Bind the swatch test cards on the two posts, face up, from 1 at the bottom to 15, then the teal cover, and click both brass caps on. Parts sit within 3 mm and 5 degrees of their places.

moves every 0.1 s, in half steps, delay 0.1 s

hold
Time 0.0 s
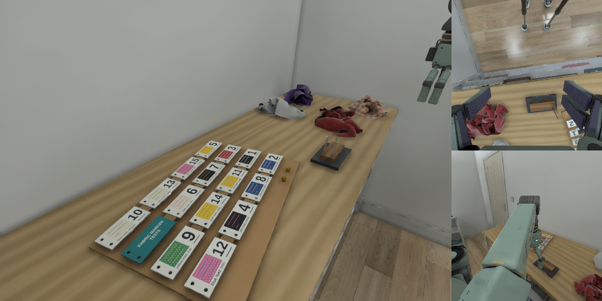C529 R650554427500600500428500431120e734524415

Re498510508
Re493524520
hold
hold
hold
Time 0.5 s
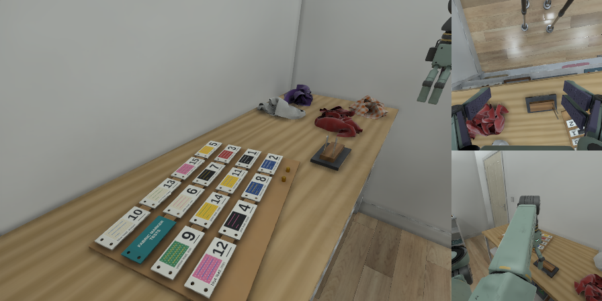C529 R650554427500600500428500431120e733527418

hold
B505503505
B514509513
B526517524
B536524534
B544530543
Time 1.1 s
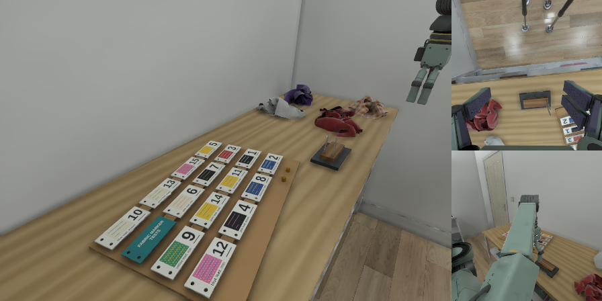C529 R633554425500600500432500427120e717527421

B551534549
B554537552
B555538554
B555539554
B553536551
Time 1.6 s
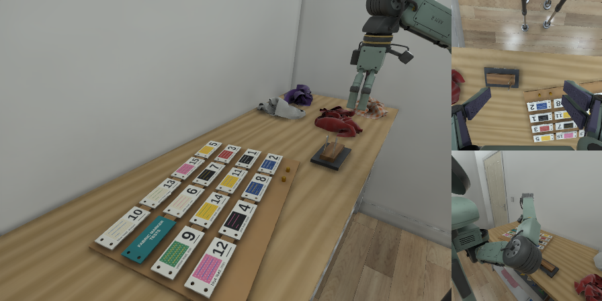C529 R586554415500600500445500416120e675527424

B547532545
B540527539
B531521530
B520513520
B509506510
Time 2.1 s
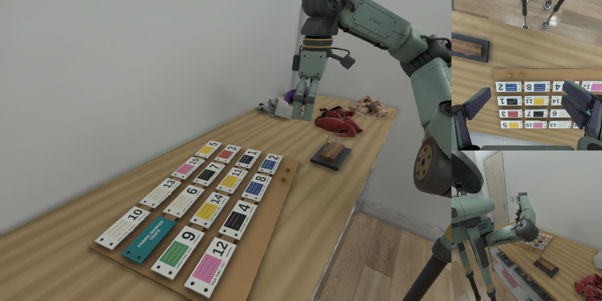C529 R547554399500600500458500409120e628527421

hold
hold
hold
hold
hold
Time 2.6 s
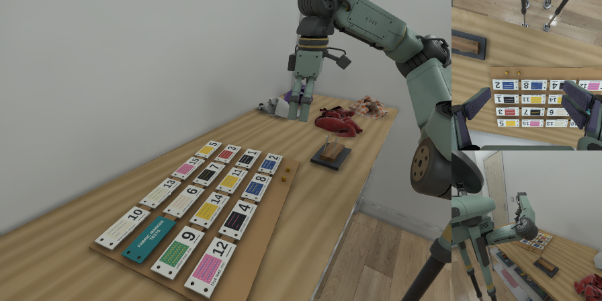C529 R546554399500600500458500409120e627527420

hold
E499500
E484502
E456506
E421511
E392515
E377517
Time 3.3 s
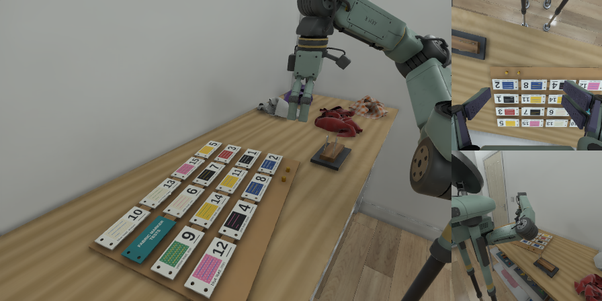C529 R546554399500600500458500409120e627527420

E381517
E403514
E438509
hold
hold
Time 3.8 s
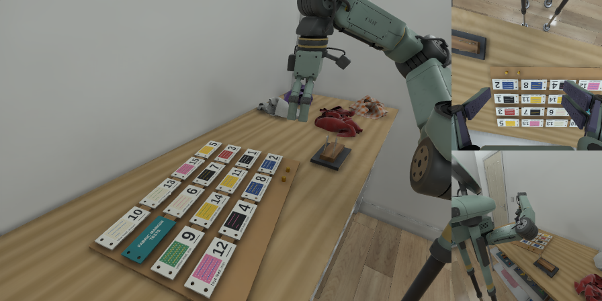C529 R546554399500600500458500409120e627527420

hold
hold
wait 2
B500500499
B499505492
B499513479
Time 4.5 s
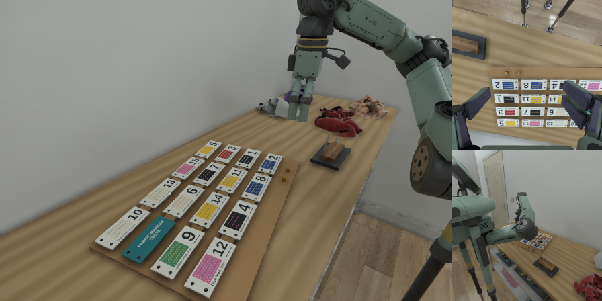C529 R546554399500600500458500409120e627527420

B499523464
B500530451
B500536443
B500538440
B500537440
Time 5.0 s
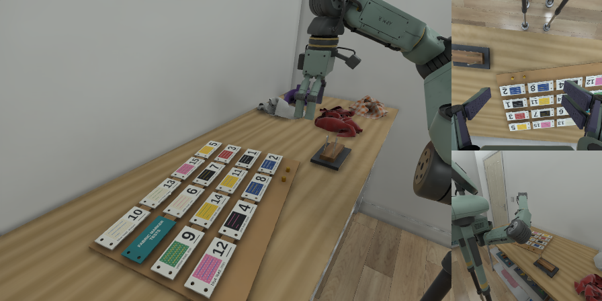C529 R555554402500600500443500418120e639527409

B500533446
B499527456
B499518471
B500508487
hold
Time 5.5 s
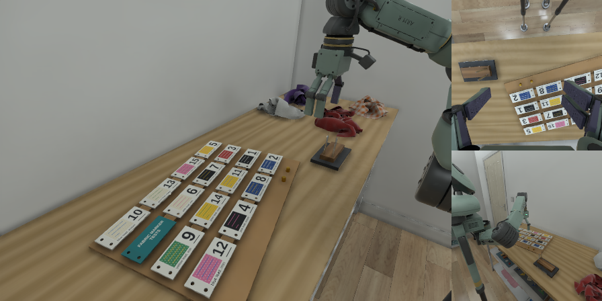C529 R562554403500600500432500426120e646527399

hold
hold
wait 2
E501500
E516499
E541497
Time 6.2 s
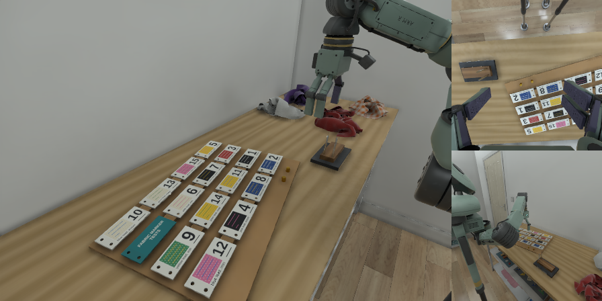C529 R562554403500600500433500426120e646527399

E565496
E573495
E556497
hold
hold
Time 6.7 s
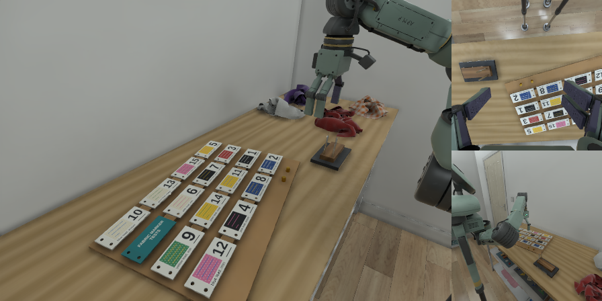C529 R562554403500600500433500426120e646527399

hold
hold
hold
hold
R489506509500528500460
R476514519500560500460
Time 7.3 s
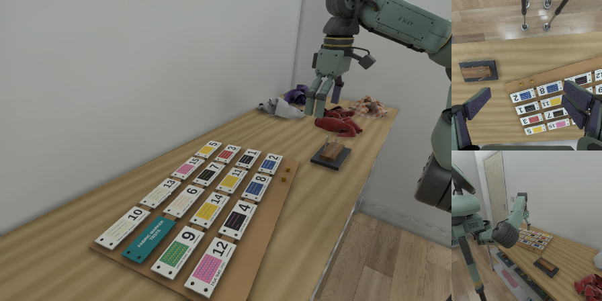C529 R561555404500600500428500431119e646526399

R465522528500586500460e479478503
R459526533500600500460e467496520
R453530536500608500463e462496523
R448536540502612501500e458502527
R445538540502610501500e458494522
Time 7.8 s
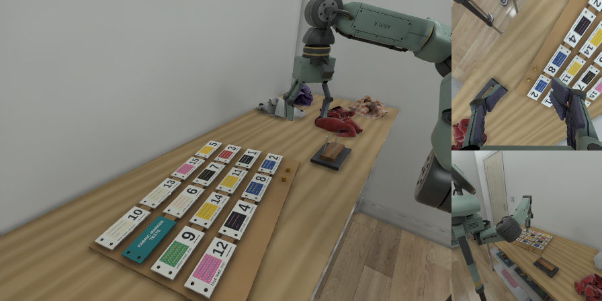C529 R551562412501600500401501511078e637523403

R445542543502610501500e454498524
R444546544502614501500e451500524
R444548544502610501500e450522534
R445548543502610501500e451518529
R446550541502612501500e450530531
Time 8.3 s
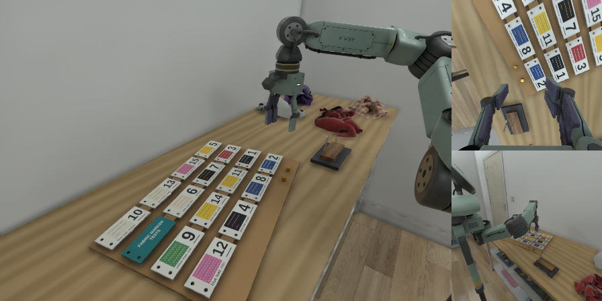C529 R538572422500600500445501583068e627523408

R449552538502612501500e452524525
R453554536502612501500
R457552535502612501500e460522519
R461550530502610501500e463528518
R464552527502610501500e467518514
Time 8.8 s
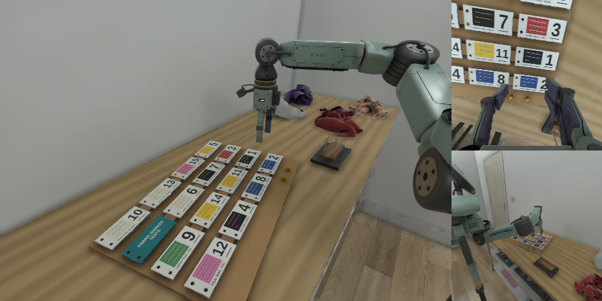C529 R525587432500600499548500588068e613531415

R469548524502612501500
R473544519502610501500
R477540517502610501500
R481538516502610501500
R485534511500606500500e483508504
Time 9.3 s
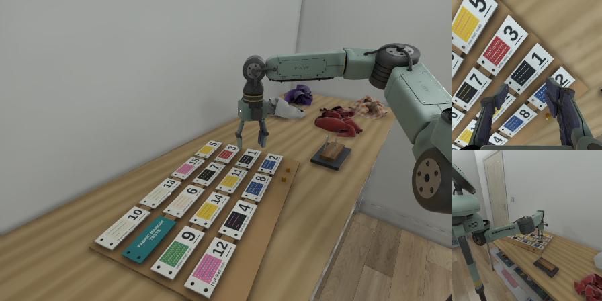C529 R518597437500600500598500517068e607530416

R491528508500588500500e489526509
R490522505500564500500e494522508
R496512505502536501500e497508503
R499504502e499502502
R500500500500502500500
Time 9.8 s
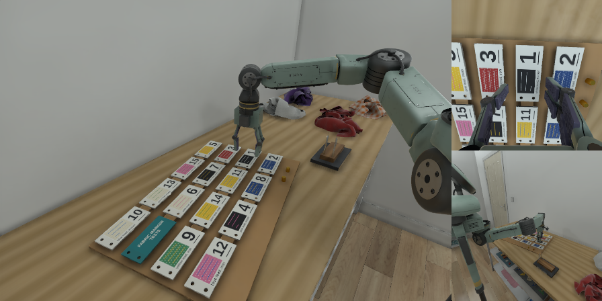C529 R516603439500600500592500460068e604534418

R500500500
R500502500
R503512500500502500500
R506524500500504500500
R506534500
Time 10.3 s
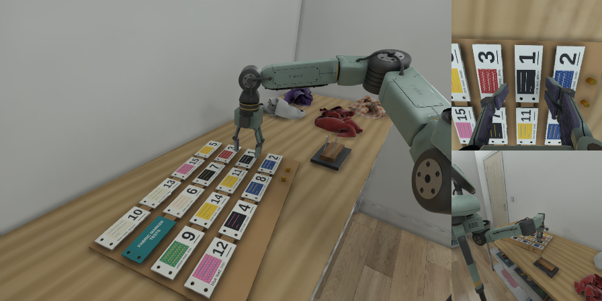C529 R517605439500600500591500458068e604535418

R503534500
R501526498
R500518500500500500481
R500510500
hold
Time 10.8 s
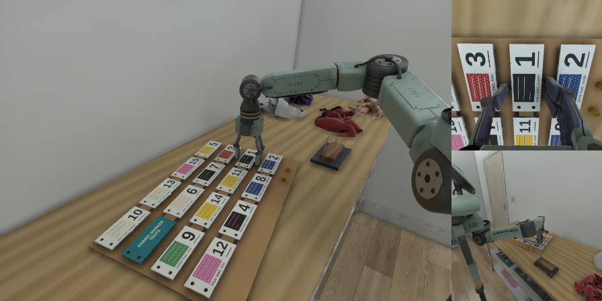C529 R517611439500600500591500458068e604537419

hold
R500500500
hold
hold
hold
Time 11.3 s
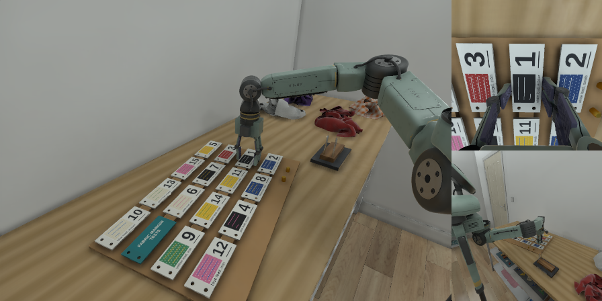C529 R517611439500600500591500458056e604537419

hold
R504472501500502500491
R513446503
R545434509500504500500
R579442515500506500500
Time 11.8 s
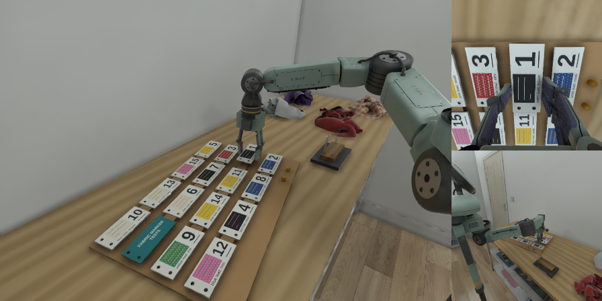C529 R519604439500600500590500457055e605535418

R605450522500508500500e592478473
R609458520500508500500e595506476
R611464521498508499500e594514473
R612464522498508499500e587502466
R612462522498510499500e580490458
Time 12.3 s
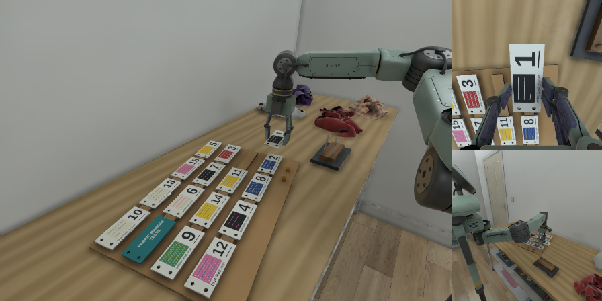C529 R548592445499600500587501450055e632531410

R611462521498510499500
R612462522498510499500
R611464521500508500500
R612472522501508498500
R615482522500510497500
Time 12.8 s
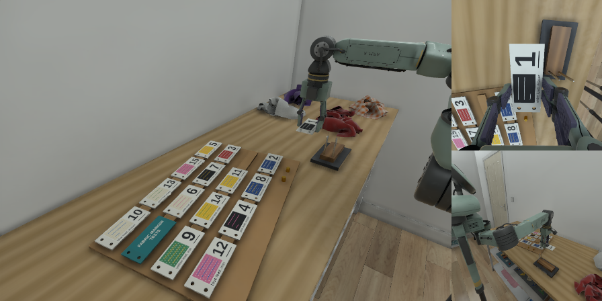C529 R574583450499600500583501444055e647529400

R614496524498510499500
R610510523500508500500
R588516517500506500500
R561516512501504498500
R530510505
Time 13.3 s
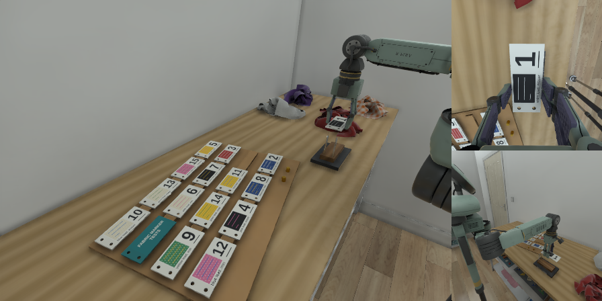C529 R600584455499600500579501438055e660531388

hold
R500500500
hold
hold
hold
R483500480
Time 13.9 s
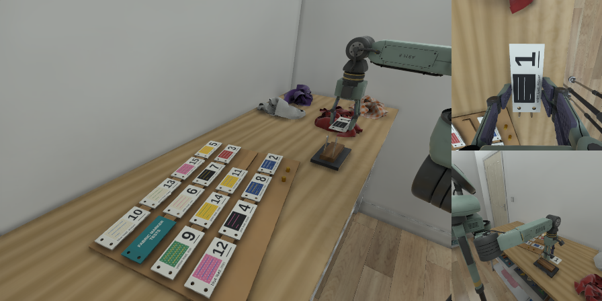C529 R602585455500600500578500438055e661532387

R466502463500498500500
R464506462
R474512472
R486518485
R497522495
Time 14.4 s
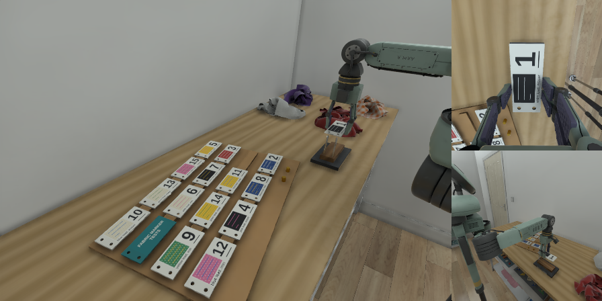C529 R596586448500600501579500439055e662531386

R500530500
R502542501
R500552500e508532506
R500558500
R500560500
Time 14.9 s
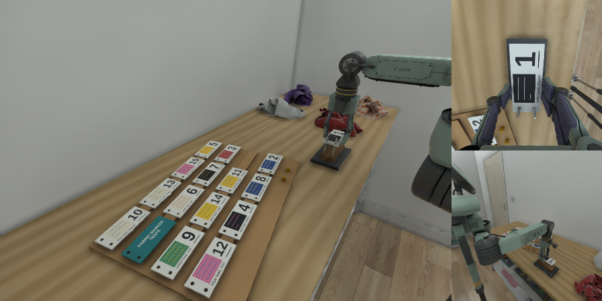C529 R596598448500600500579500439055e663537388

R500554500
R500538500
R500520500500500500513
hold
R500502500
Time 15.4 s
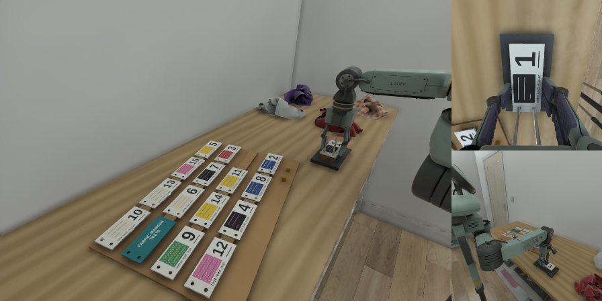C529 R596606448500600500579500439057e664541388

hold
hold
hold
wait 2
R500472500
R500442500
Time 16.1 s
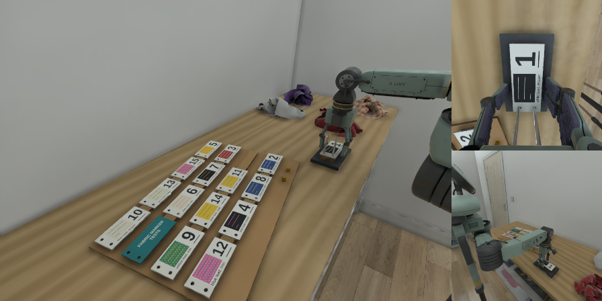C529 R596605448500600500579500439068e663540388

R498408499
R494394498
R481388494500498500500
R462400489500496500500
R430438480500492500500
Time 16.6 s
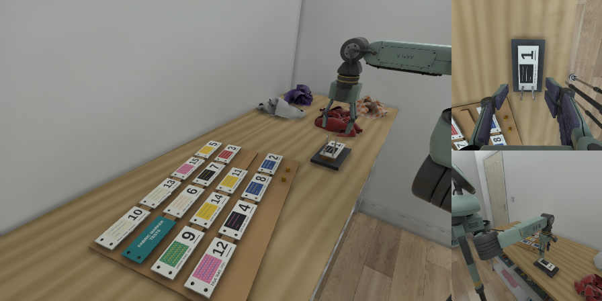C529 R592580447500600501580500440068e660528387

R404482471498490499500
R393524469498488499500
R395546468499490502500
R400558470499490502500
R404562471499490502500e449524551
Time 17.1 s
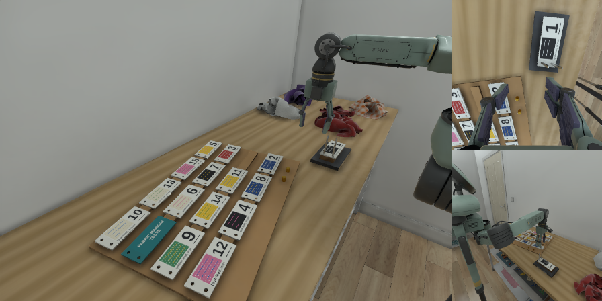C529 R567584439501600500585499447068e647526398

R404566471502490501500e443528551
R404568471502490501500
R406564472502490501500
R413558473499490502500
R427548477499492502500
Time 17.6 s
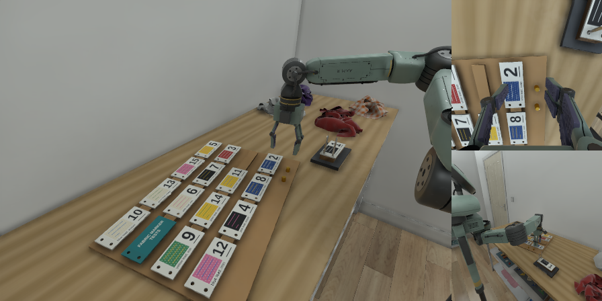C529 R545599433501600500589500454068e634531408

R449534486502494501500
R472518492
hold
hold
hold
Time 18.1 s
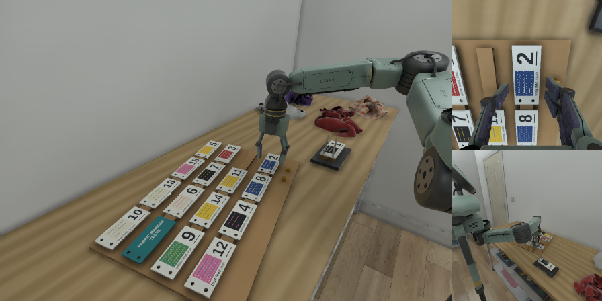C529 R536605430500600500590500457068e624534414

hold
R500518500
R500534500
R500534500498498499500
R499520502500498500481
R500508500
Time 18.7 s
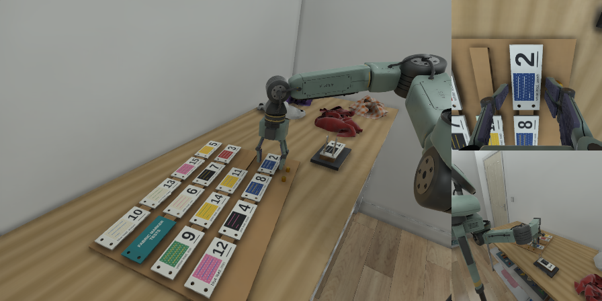C529 R536610430500600500591500458068e624537414

R500504500
hold
hold
hold
hold
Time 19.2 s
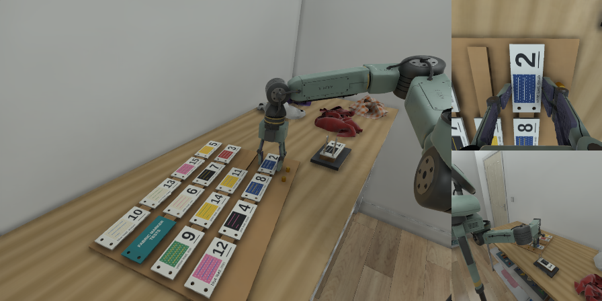C529 R536611430500600500591500458055e624537415

R500500500500500500491
hold
hold
R503476500
R509452502500502500500
R532430512500504500500
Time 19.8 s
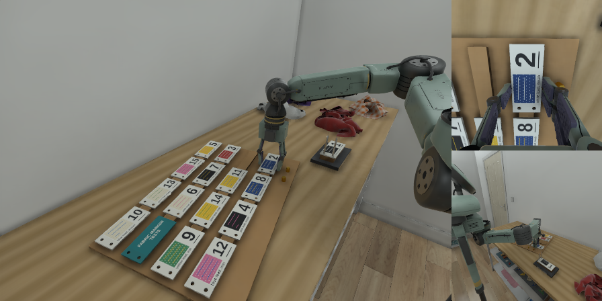C529 R536608430500600500591500458055e625535414

R557426520497506500500
R579432525497508500500
R586440529500508500500
R590442530501510498500e565486458
R589446528498510499500e558490460
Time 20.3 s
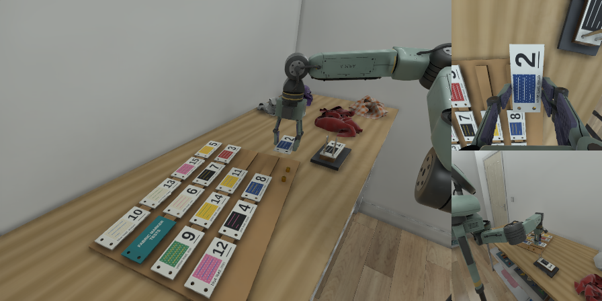C529 R551593435499600500588501453055e637529406

R595452531498510499500
R599460532500510500500
R600474533501510498500
R602490535500512497500
R602508535498512499500
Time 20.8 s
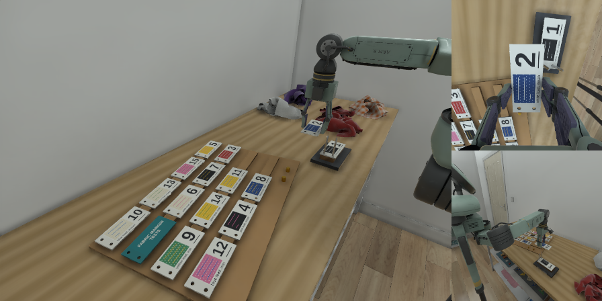C529 R575581443499600500584501446055e652527395

R595520531500510500500
R573522523501508498500
R552520516
R526512509
hold
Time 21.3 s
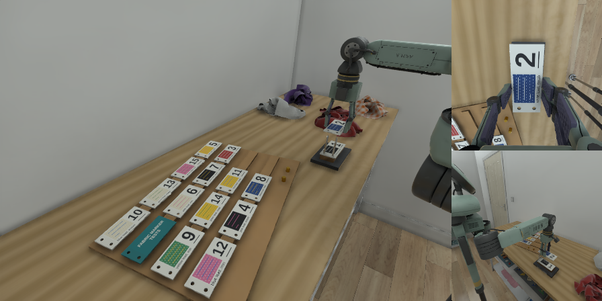C529 R596585450500600500579500439055e661530387

hold
hold
hold
R492502494
R488506487
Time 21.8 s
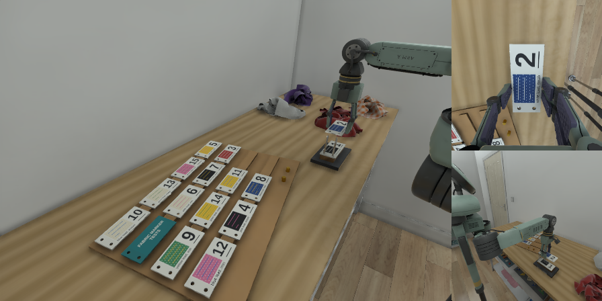C529 R597586450500600500579500439055e661531387

R491512489
R497518495
R501530498500502500500
R500540500
R500550500
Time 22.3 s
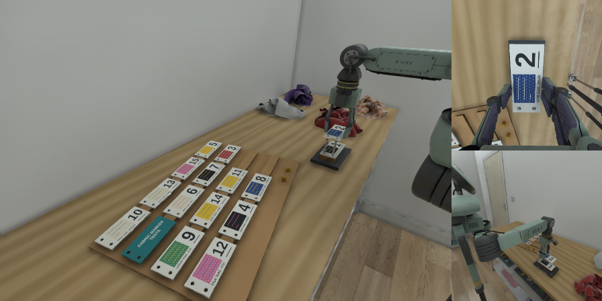C529 R596591448501600500579500438055e662532387

R500554500
R500558500
R500552500e506530505
R500534500
R500518500502500501513
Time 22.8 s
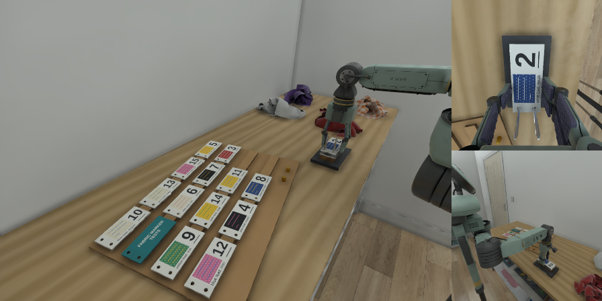C529 R596605448500600500579500438055e663539388

R500506500
hold
hold
hold
hold
R500474500
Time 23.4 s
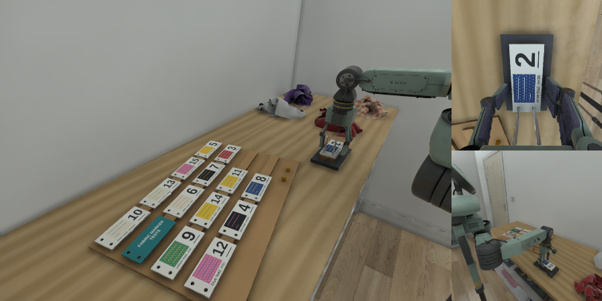C529 R596606448500600501579501438068e664540388

R500446500
R497418500
R492402501498498499500
R473398501
R450408500500496500500
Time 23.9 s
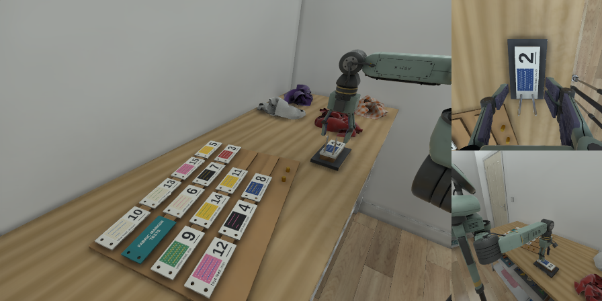C529 R595591448500600501579500439068e662533387

R422442499500494500500
R399472501500494500500
R389498500500494500500
R388512499500494500500
R389522497500492500500
